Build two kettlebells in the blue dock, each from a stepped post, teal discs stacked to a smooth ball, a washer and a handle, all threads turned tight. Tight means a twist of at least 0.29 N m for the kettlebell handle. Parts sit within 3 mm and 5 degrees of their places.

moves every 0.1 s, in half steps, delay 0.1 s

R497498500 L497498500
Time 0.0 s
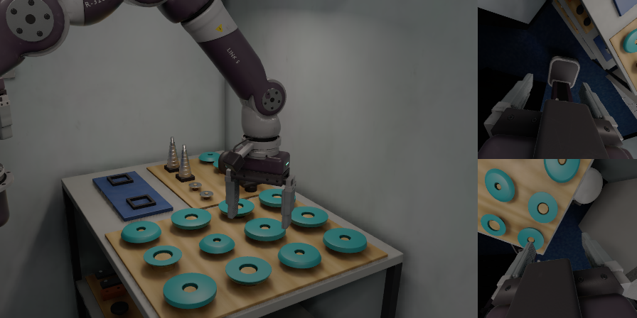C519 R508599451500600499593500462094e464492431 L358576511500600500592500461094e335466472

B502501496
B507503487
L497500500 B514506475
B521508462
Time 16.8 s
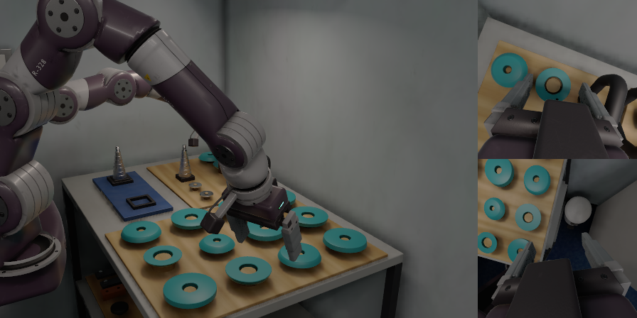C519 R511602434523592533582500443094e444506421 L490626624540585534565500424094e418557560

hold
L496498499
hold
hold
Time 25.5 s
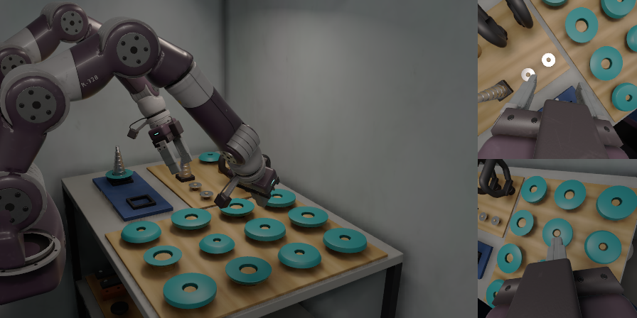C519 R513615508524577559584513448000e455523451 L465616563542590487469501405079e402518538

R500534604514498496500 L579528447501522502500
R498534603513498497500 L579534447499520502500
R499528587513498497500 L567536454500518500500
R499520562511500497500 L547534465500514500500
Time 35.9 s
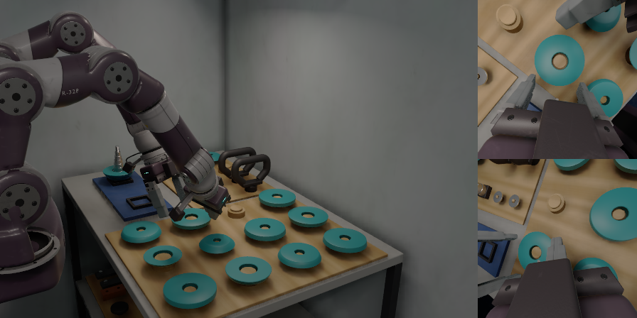C519 R484631520514579560585521452000e442532455 L460632531535591480450500413084e405520527

R491522502 L505522495
R486506504 L510506493
R486498504 L513498491
R488494505 L513494491
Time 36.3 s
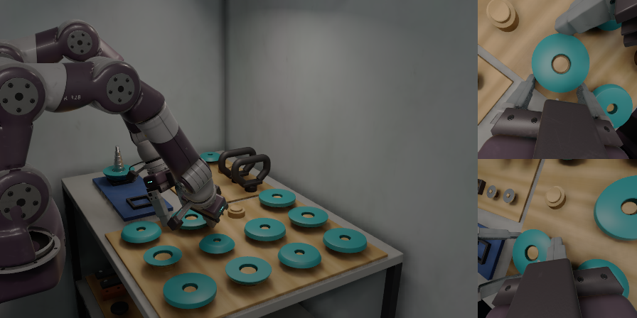C519 R483636520515579559585520452000e442536456 L462637530535592480451500413085e408525527

R488482507 L512480493
R483466510 L506462500499498498500
R467450530501494502500 L489442518499494498500
R448440554501488502500 L470432539499490496500
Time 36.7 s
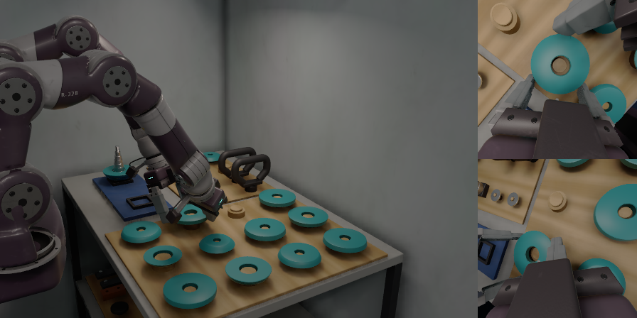C519 R482631521516579559585519451000e441533456 L461633531534592481451500413087e407523527

R435442571501484504500 L456434554499488496500
R428446580501484504500 L450440561499486498500
R426452581503484505500 L449446563499484498500
R426454581503482505500 L447452562499484496500
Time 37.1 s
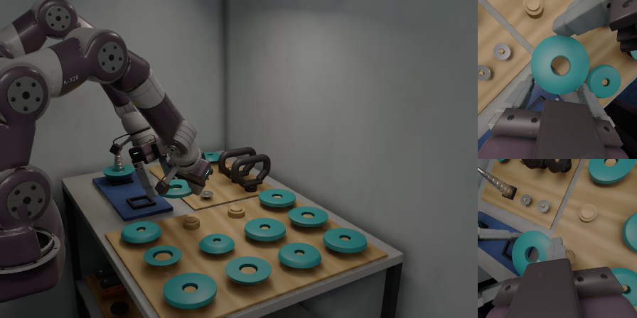C519 R471619536511580559589518459000e436525461 L449620543536592484459500409087e395513529

R421456582503482505500 L447454564499482496500
R421458584503482505500 L444456566499482498500
R419462583503482505500 L446460568501484498500
R419464583501482504500 L446464568501482496500
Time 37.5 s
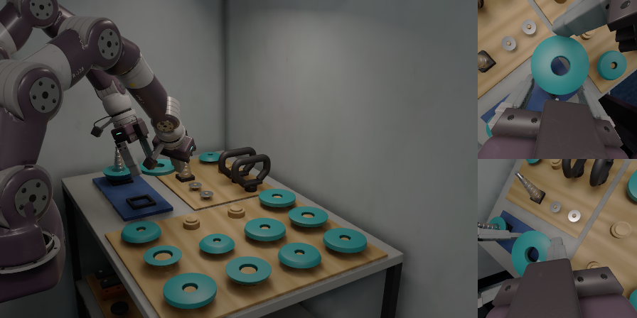C519 R458610553504580561593518470000e432520470 L435612558538592488470499405087e384507531

R419466583501480504500 L446466568501482496500
R419470583502480507500 L444468567501482498500
R417472583502482507500 L443470569501482498500
R417474583503482505500 L443474569501482496500
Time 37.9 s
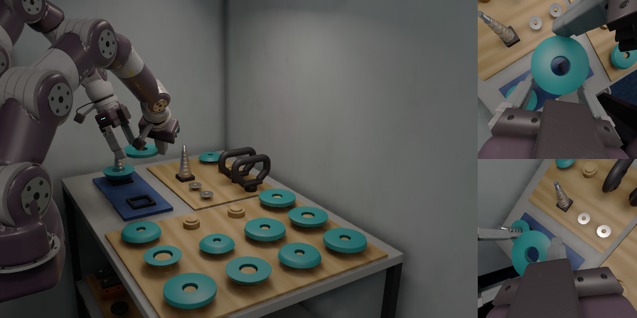C519 R442604574495580560597519483000e427523482 L419605575539592493483500402088e374504534

R417480583503482505500 L443480571501482496500
R417486581501482504500 L443488569501482498500
R418496579501482504500 L446496568501482498500
R424506572503484505500 L449506563501482498500
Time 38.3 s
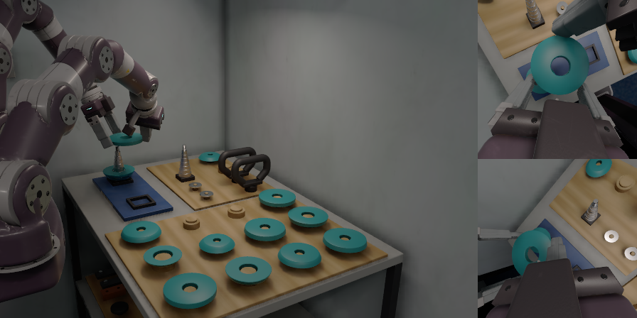C519 R428602592488580558598518494000e422534493 L405603590539592498494500400088e369506540

R438514551503488505500 L464512546501486498500
R454514531503492505500 L482512528501490496500
R472508513 L496504513
hold
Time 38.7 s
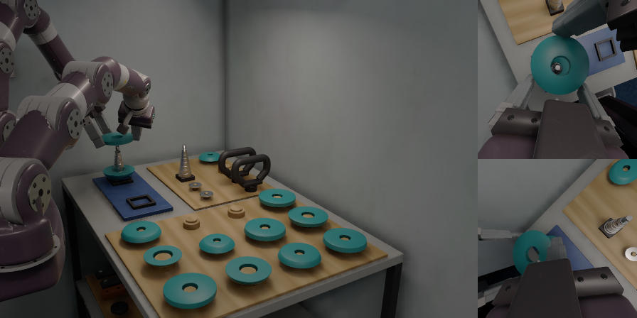C519 R421605600485580558598519499000e420544499 L398607597540592500500500400088e367508544

R485496496 L508494500
hold
hold
R487514496 L508514500
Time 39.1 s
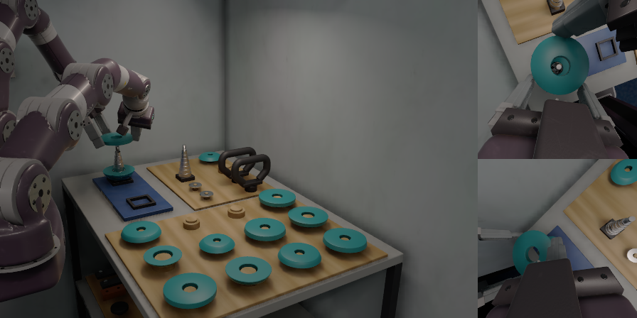C519 R421605601485580558598519500000e420545499 L398607597539592500499500400088e367508545

R487536496 L508534500
R486560498501498504500 L508556500
R486576498 L506570500
R487574496 L507570498e508538546
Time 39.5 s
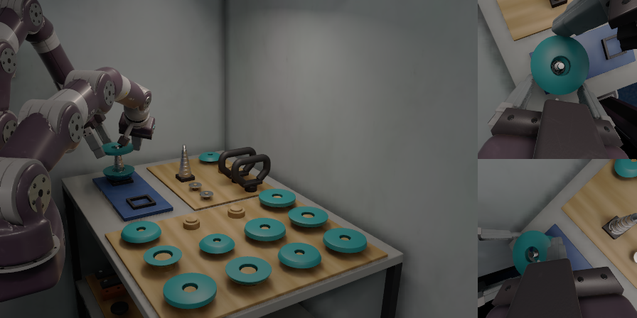C519 R421615601484580559598519500000e420549501 L398617598540592500500500400088e367512549

R487564494 L507562498
R487546494 L507544498501498498500
R487530494 L507524498
R487514494 L507508498501498498500
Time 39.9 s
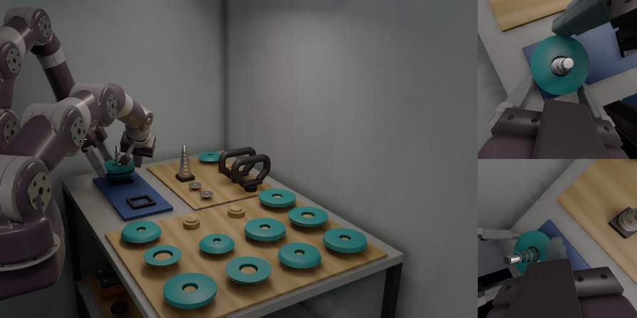C519 R421627601484579559598520500000e421556502 L398630598540592500500500400088e369519557

hold
hold
R495500495 L496494499501498496510
R504500495 L486494498501498496505
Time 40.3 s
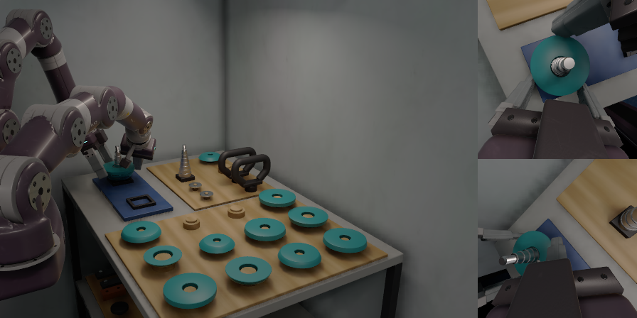C519 R421628601484579559598520500000e421558503 L398631598540592500500500400088e369521558

R510500494 L478494498
R514494496 L476492497
R511480497 L486476498
R509464496 L499452496
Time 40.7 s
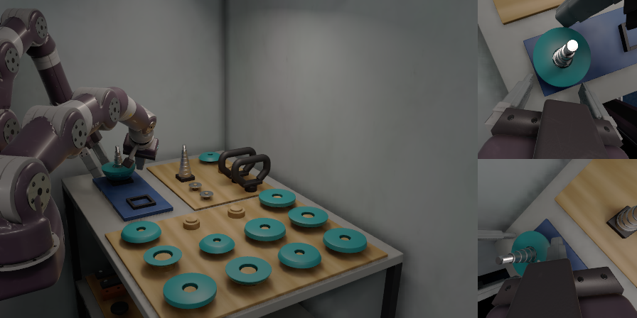C519 R423627601483579558598521501000e422558502 L394628598541591501501500400092e366519557

R520454489501504498500 L519426491
R534452481502506499500 L537410485
R554458471502510499500 L555412480
R569466467502512499500 L571420476
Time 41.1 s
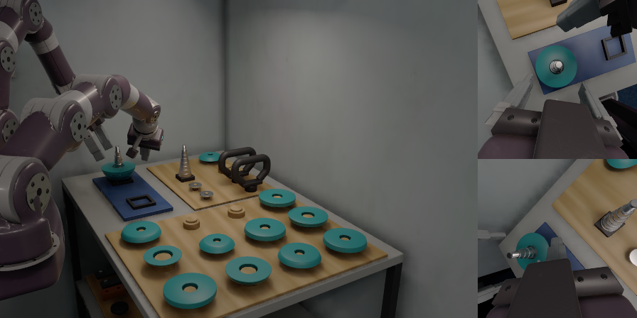C519 R430618597486579560598520496000e425548499 L401611595541591501502501400092e368509546

R581474464502514499500 L582430473
R587478462502516499500 L589438471498502499495
R590480461503516497500 L594446468
R593484457503516497500 L596454467
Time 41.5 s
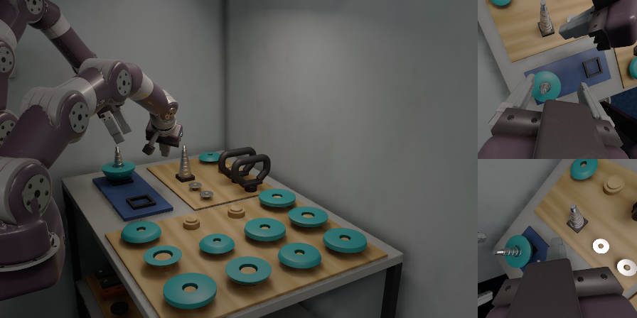C519 R446614591493577563597520487000e430542495 L417600590540592501501500400087e373505540

R595488456503518497500 L599460465
R597490456503518497500 L601464466
R598492455503518497500 L601470466
R600494453502518499500 L603474464499500498497
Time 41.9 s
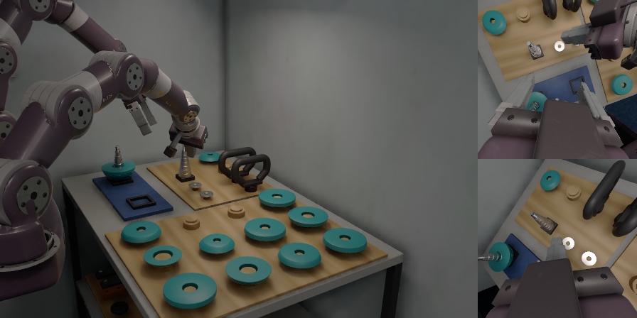C519 R470611581504575566595518474000e440537487 L441591583540592500501500400087e382504535

R602496454503520497500 L604480462
R602496454505520497500 L606486463
R600500453505518497500 L608492464
R600502453503518497500 L606500463
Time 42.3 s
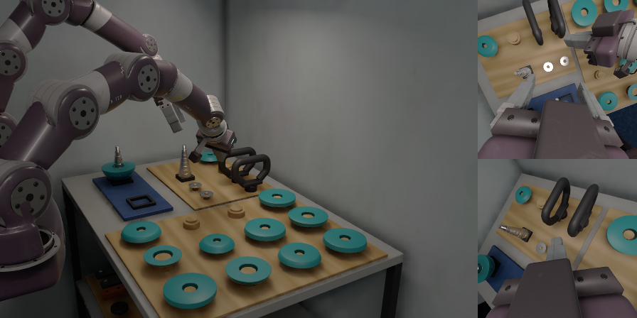C519 R492611571514573567591518462000e449538482 L464588575540592500501500400084e393507534

R600506453503520497500 L603506464
R600508453503520497500 L603512464
R598510453505518497500 L603522464
R596512454505518497500 L601532466
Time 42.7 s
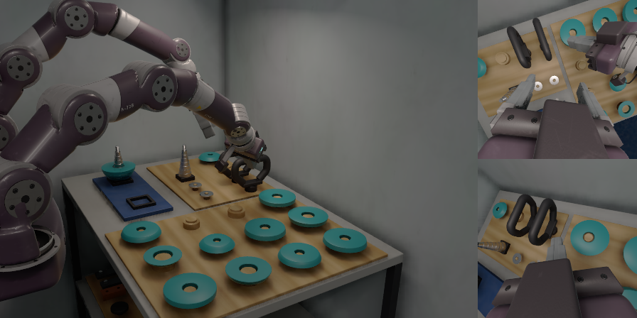C519 R511613563523572566586517451000e455541478 L483590569539592500501500400084e403513535

R591516457503516497500 L595544466
R584518461503516497500 L588554468
R574522465503514497500 L578570472
R562524470503512497500 L565582476
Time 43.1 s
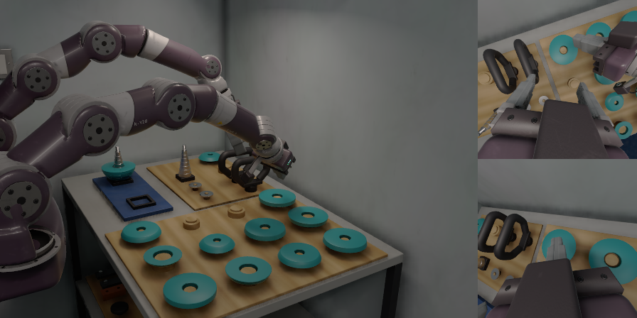C519 R531617554532570564580517442000e464549475 L503601563539592500501500400084e418526535

R546528477502510499500 L549592482
R530528483 L535596487
R515522490501504498500 L519582493
R505516495 L505560495
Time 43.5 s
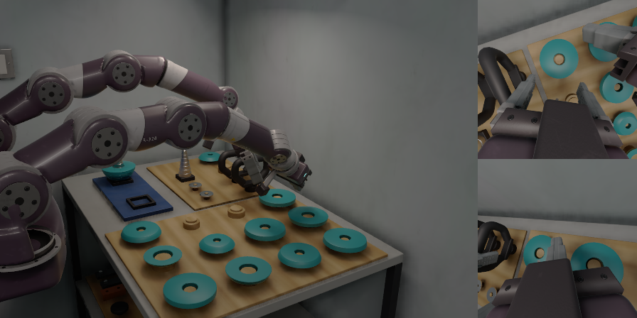C519 R541623550535569563576518438000e469557473 L513621560539592500501500400084e429543535

L499530498
R497500497 L497510497
L499500498
hold
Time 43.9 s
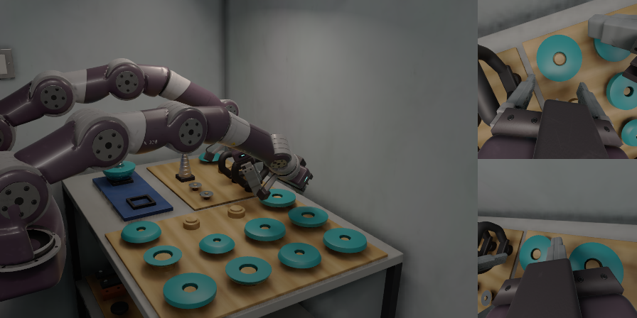C519 R541625549537568563576517437000e469559473 L514627559540591500501500400084e430548535

hold
R496498499
hold
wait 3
R493518504 L504520501
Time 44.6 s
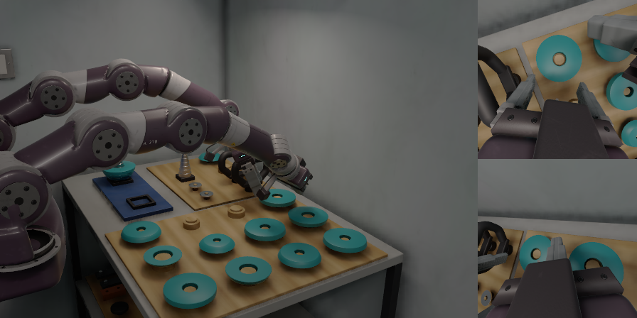C519 R541625550537568563576517437000e469559473 L514627559540591500501500400084e430548535

R489536509 L508540502
R492544508 L506548502
R497538503 L502538499
R491522502 L505520495
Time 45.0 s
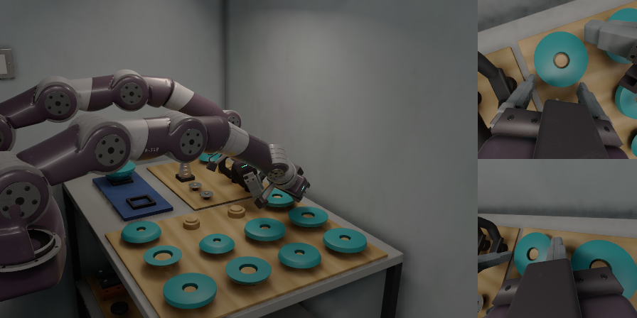C519 R540633551536569563576517437000e469565474 L515635560540592500501499400084e432554536

R487504503 L510504493
R486496504 L512498493
R485494508 L513494491501502498500
R487480511e500480508 L511478491e505514497
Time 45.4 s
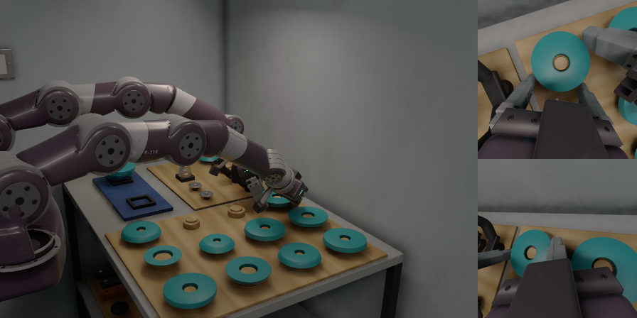C519 R539635551538569562576516437000e469567475 L517637560540592501502500400086e433559535

R485460510e502486507 L507456490e499484496
R478426511e492496498 L499424489e495452496
R472400513503496503500e489426501 L492400492499504496500e496466499
R457390519503494503500e502430509 L479388494499502496500e476424495
